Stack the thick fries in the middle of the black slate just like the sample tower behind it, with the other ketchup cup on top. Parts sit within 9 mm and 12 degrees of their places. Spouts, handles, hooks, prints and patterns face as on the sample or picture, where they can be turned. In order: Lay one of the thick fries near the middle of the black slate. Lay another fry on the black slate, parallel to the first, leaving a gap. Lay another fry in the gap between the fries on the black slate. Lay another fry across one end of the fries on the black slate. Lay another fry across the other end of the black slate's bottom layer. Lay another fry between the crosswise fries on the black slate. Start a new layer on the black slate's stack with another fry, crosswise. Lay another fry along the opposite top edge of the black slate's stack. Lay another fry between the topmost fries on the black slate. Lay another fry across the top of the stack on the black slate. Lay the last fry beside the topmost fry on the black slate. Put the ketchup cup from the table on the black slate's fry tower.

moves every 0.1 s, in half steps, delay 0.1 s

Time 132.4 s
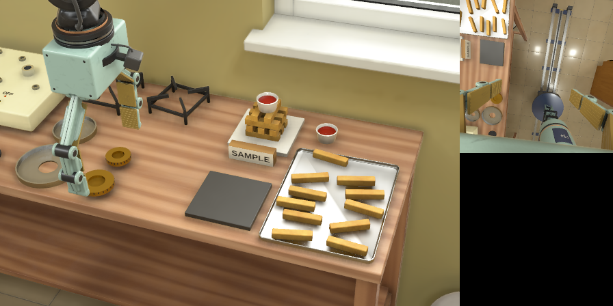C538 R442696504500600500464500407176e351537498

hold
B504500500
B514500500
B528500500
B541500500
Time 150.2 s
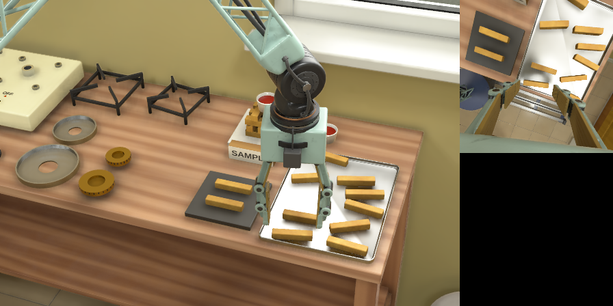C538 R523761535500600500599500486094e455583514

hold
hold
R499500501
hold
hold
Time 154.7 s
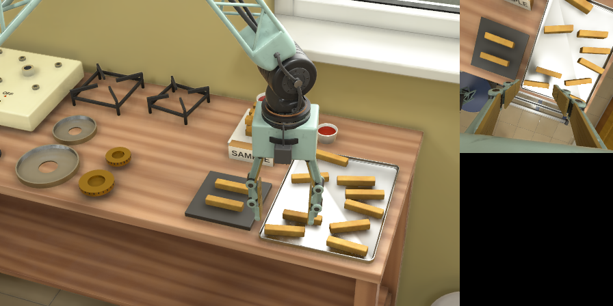C538 R519761538500600500599500484094e454582516

hold
R500514500500500500500
R500526500
R500536500
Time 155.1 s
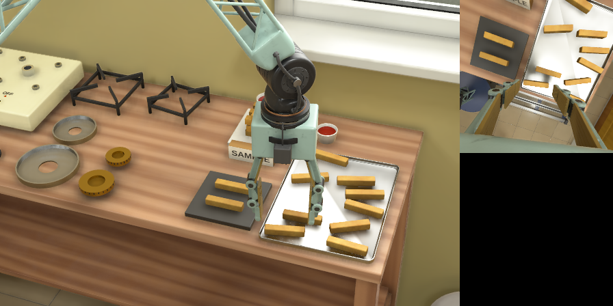C538 R519763538500600500599500484094e455583516

R499534501
R500526500
R500516500500500500489
hold
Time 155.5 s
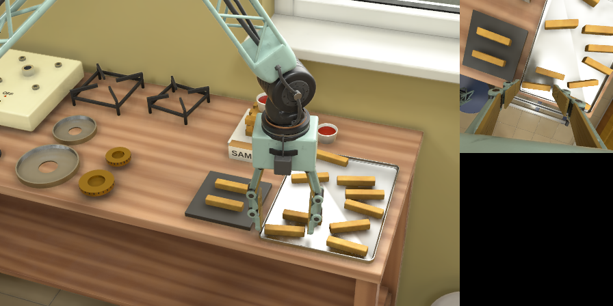C538 R520769539500600500599500484094e458587517

R500504500
hold
hold
hold
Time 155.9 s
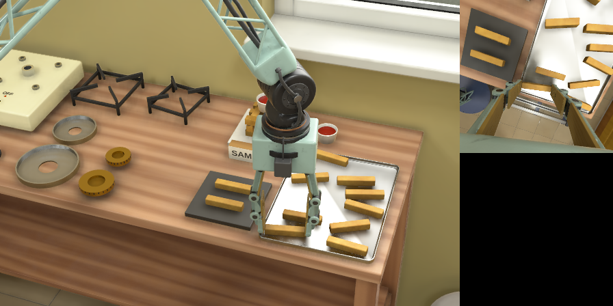C538 R519770539500600500599500484083e458587517

R500496500
R499488501
R496478504
R490470510500502500500
R474468525500506500500
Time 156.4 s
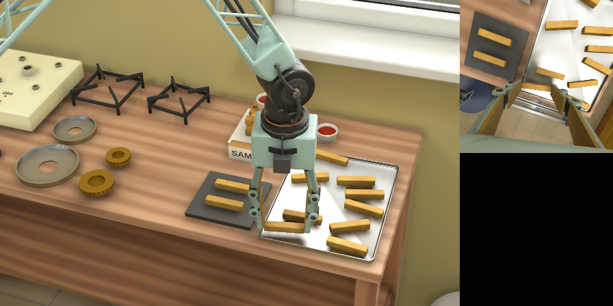C538 R518766539500600500599500484083e455584517

R457470542500510500500
R438478560500512500500
R428486570500514500500
R421492574499516501500
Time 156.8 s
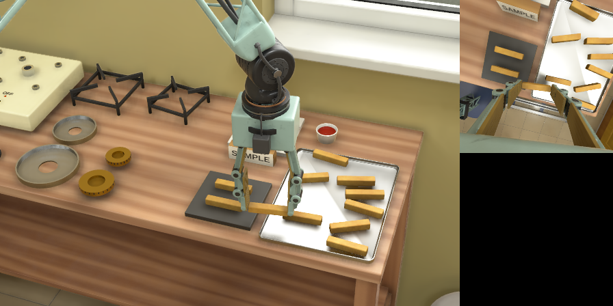C538 R507761550501600500597499475083e447578524

R424498574500516503500
R433500566501514501500
R446500553503512503500
R466500533
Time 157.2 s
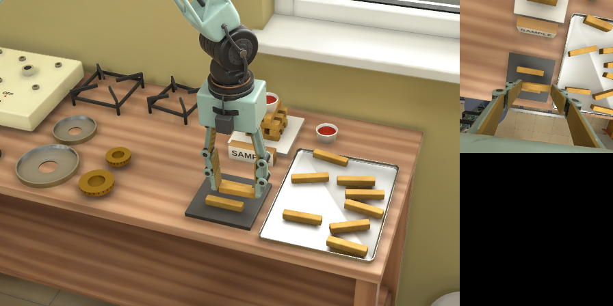C538 R493761564501600499594498465083e439575534

R483500517501504504500
hold
hold
hold
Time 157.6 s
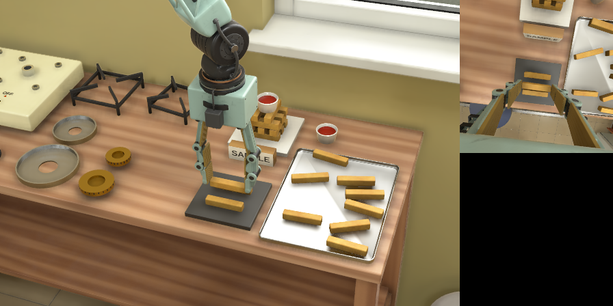C538 R491760566500600500593500464083e438575535

hold
R500512500
R500522500
R500530500
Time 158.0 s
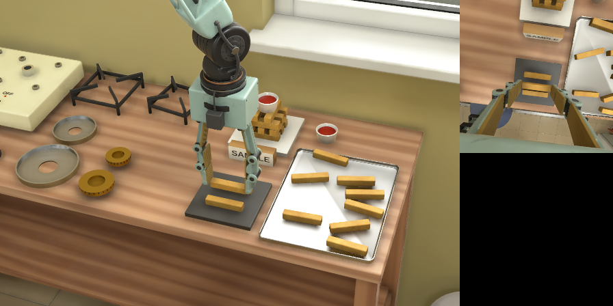C538 R491763566500600500593500464083e439577536

R500528500
R500522500
R500514500500500500511
R500506500
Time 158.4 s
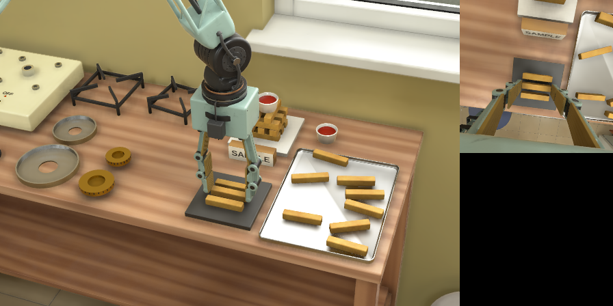C538 R491767566499600500593501464083e442580537

hold
hold
hold
hold
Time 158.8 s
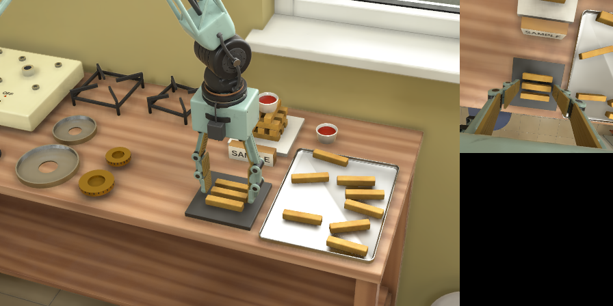C538 R491768566499600500593501464095e442580537

R500494500
R500486500
R500478500
R503476500500502500460
R513474504500510500460
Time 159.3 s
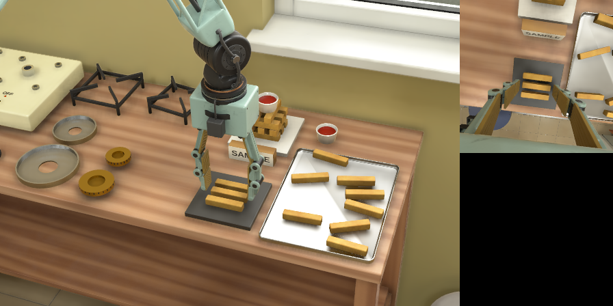C538 R491765566500600500593500464095e440577536

R528476509500520500460
R551486515500536500460
R570496521500550500460
R583500525500560500463
